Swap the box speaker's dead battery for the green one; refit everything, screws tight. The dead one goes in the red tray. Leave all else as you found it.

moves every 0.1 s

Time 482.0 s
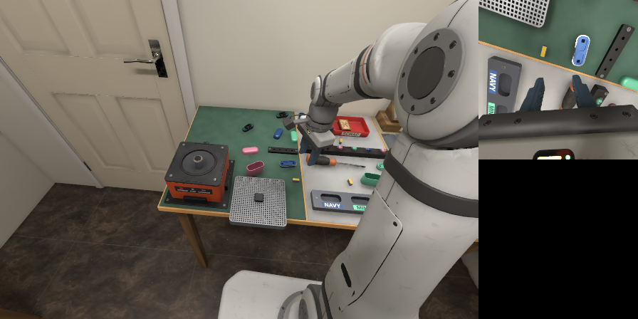C548 R551626361501600501465499594042e543519282 E508548

R458498466499464501500
R458497466499464501500
R459497466500465500500
R459497466500465500500
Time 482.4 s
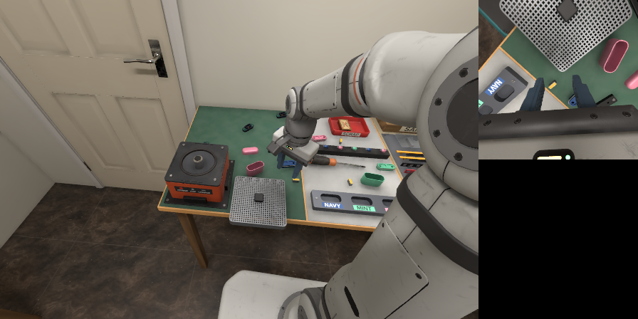C548 R535625349500600501428500569042e539516269 E508548

R459497467499465500500
R461498469499467501500
R467498473500472501500
R476499480500479501500
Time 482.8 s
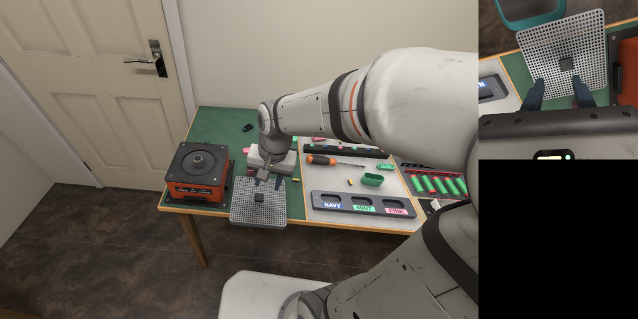C548 R518624335500600501403500523042e540516259 E508548

R485499489499488500500
R494500496499495500500
hold
hold
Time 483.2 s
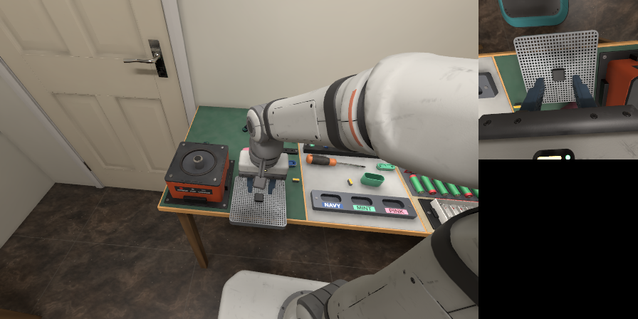C548 R514624332500600500401500511042e540516258 E508548

hold
R500506503
R500513505
R501521508
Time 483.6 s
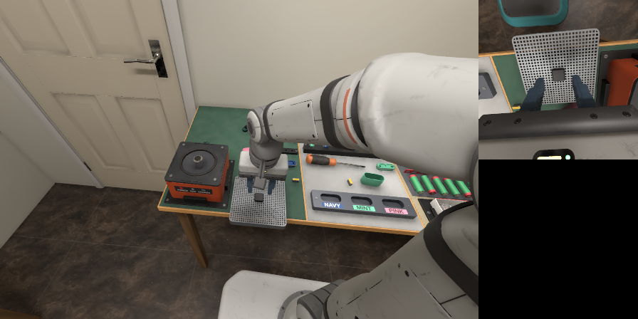C548 R514627333500600500401500512042e539516261 E508548

R501525508
R501524506
R500521503
R501518501
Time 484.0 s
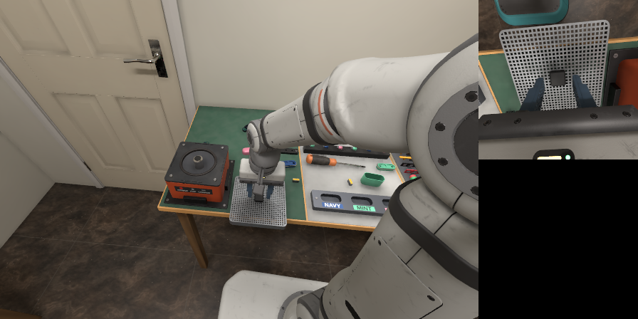C548 R514636335500600500401500512042e536516269 E508548

R500515500
R500509500
hold
hold
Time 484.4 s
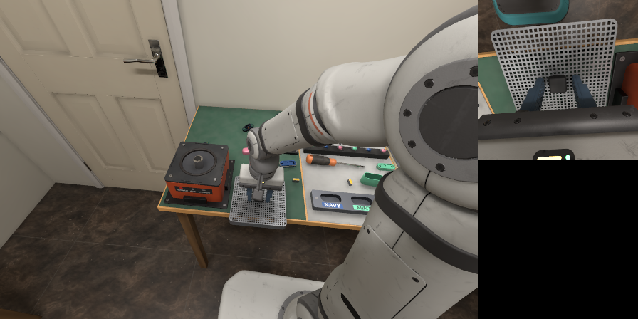C548 R514641335500600500401500512042e535517273 E508548

R500500500500500500460
R500500500500500500460
R500500500500500500460
R500500500500500500460
hold
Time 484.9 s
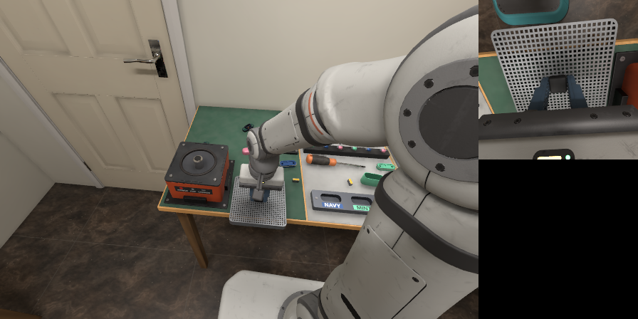C548 R514641335500600500401500512026e535517273 E508548

hold
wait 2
R500492500
R500483500
R500470500
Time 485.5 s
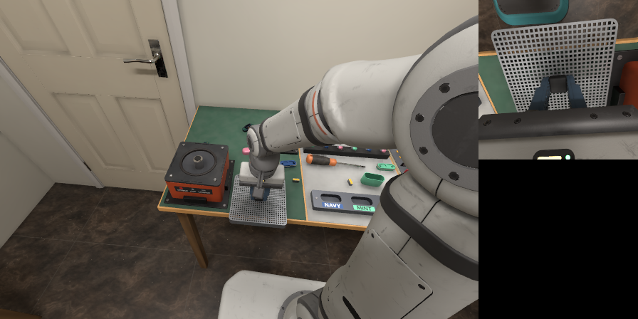C548 R514638335500600500401500512025e536516270 E508548

R500460500
R500452500
R498450501
R489454506
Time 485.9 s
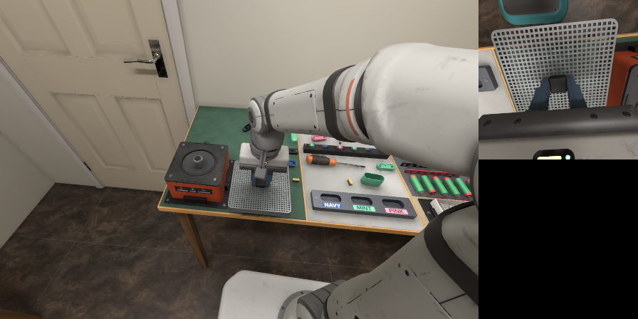C548 R514619335500600500401500512025e540516258 E508548

R477462511
R465477517
R457491520
R453499522500501501500
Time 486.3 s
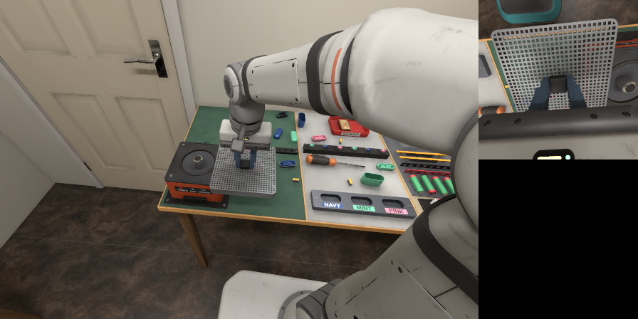C548 R501608342501600500401501512025e537516264 E508548

R452500522
R453500522
R453500522
R455500521
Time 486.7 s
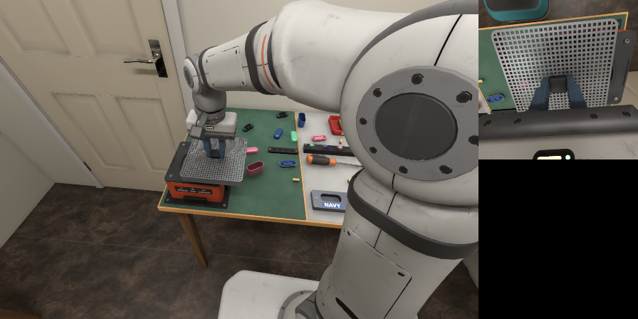C548 R482608351500600500401500513025e528518277 E508548

R460501518
R473507513
R486511507
R495508502
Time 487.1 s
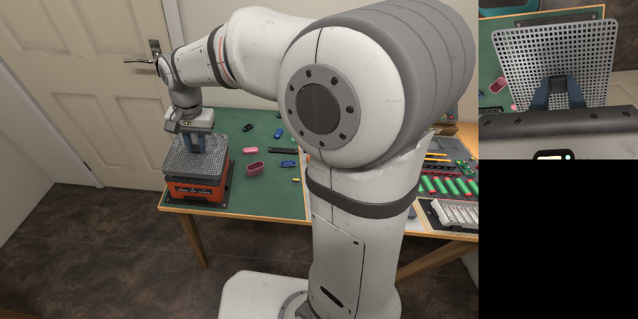C548 R470611357500600500401500513025e520522285 E508548

hold
hold
R501500500
hold
hold
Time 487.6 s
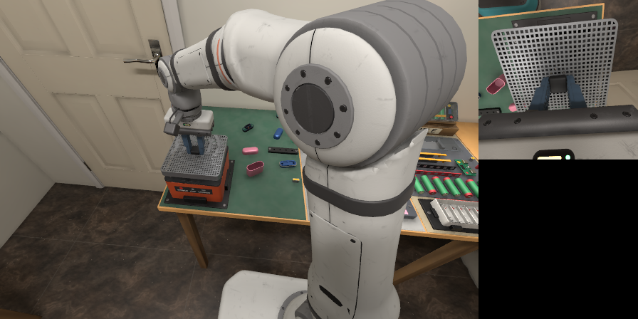C548 R469612357500600500401499513025e520522286 E508548

R500503499
R500507499
R500509500
R500508500
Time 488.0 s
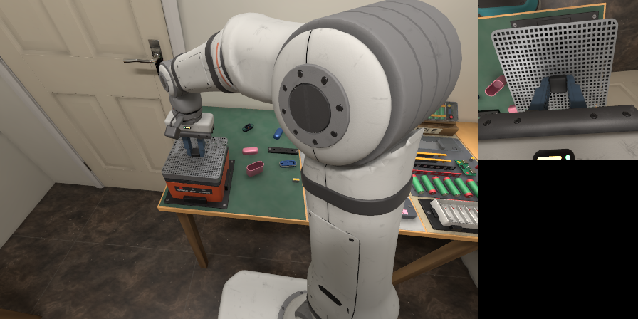C548 R469614357500600500401500513025e520522286 E508548

R501507500
R500506500
R500504500
hold
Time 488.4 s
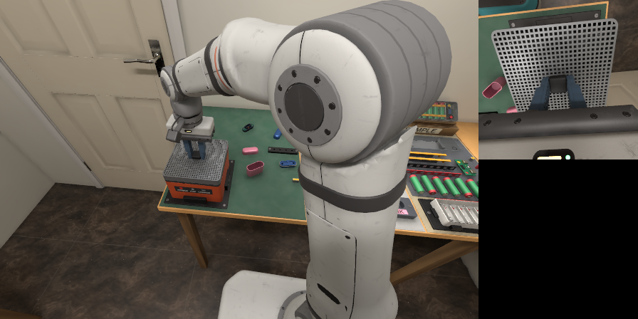C548 R469617357500600500401500513025e519522287 E508548

R500501500500500500500
hold
hold
R500504500
R500506500
hold
hold
R500507500
R500508500
hold
hold
R500509500
hold
hold
R500510500
R500511500
hold
hold
R500512500
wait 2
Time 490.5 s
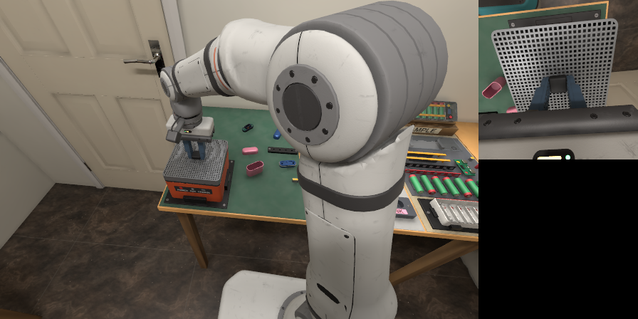C548 R469617358500600501401500513025e519523288 E508548

R500513500
R500513499
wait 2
R500507499
R500502499500500500517
R500501499
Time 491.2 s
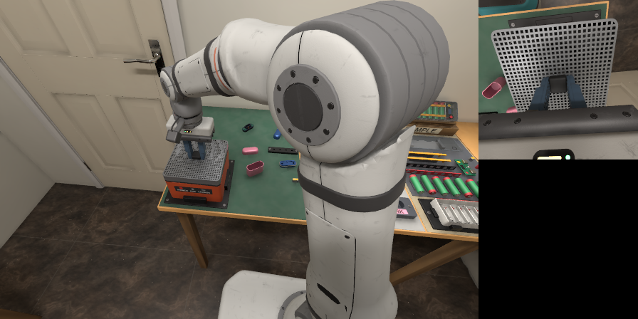C548 R469617357500600501401500513025e519522287 E508548

hold
hold
hold
hold
R501499500
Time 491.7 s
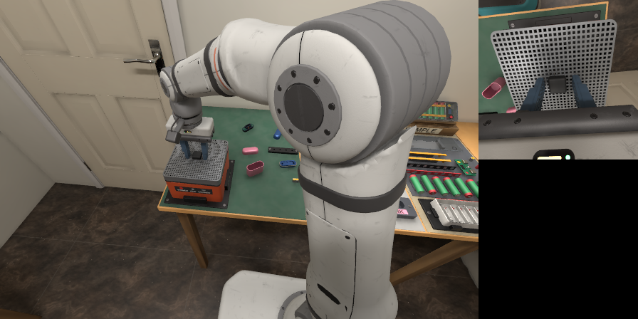C548 R469617357500600501401500513042e519522287 E508548

R501492500
R500481499500500500538
R499467496
R499456492
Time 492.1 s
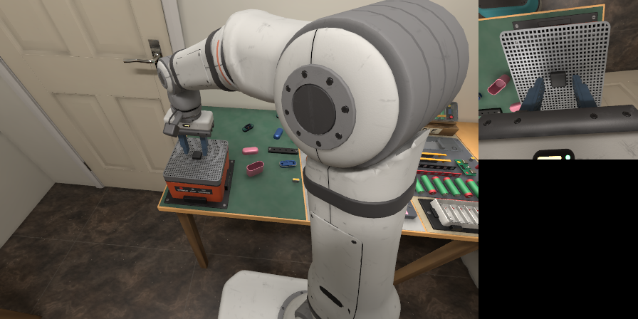C548 R469612356500600500401500513043e521521285 E508548

R499451487
R498453484
R498464486
R499475491
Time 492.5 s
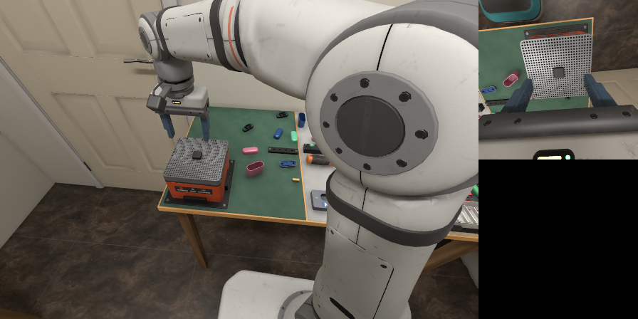C548 R469591351500600501401500513080e525519278 E508548

R500488496
hold
hold
hold
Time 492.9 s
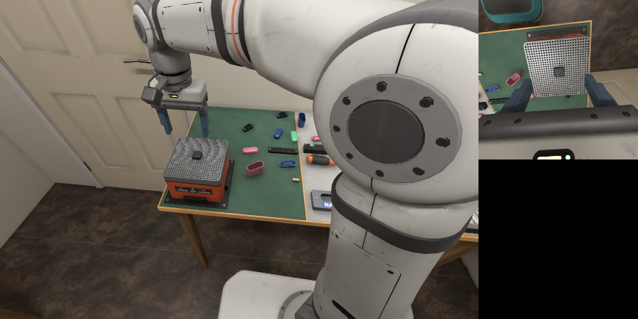C548 R469588349500600501401500513080e525519277 E508548

R500500500
hold
hold
hold
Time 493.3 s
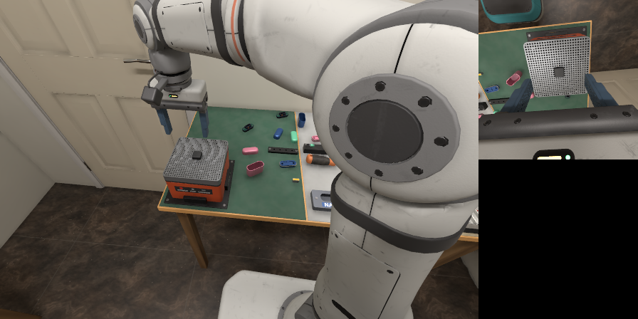C548 R469588350500600500401500513080e525519277 E508548

hold
hold
hold
hold
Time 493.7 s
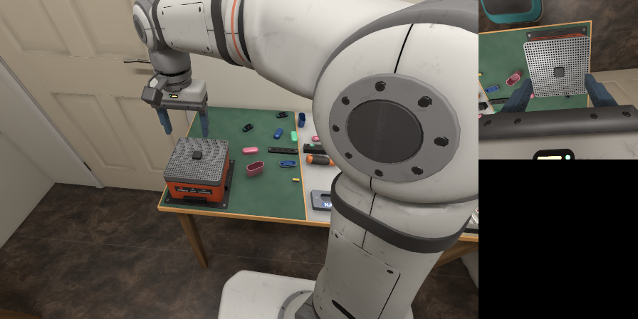C548 R469588350500600500401500513080e525519277 E508548

done
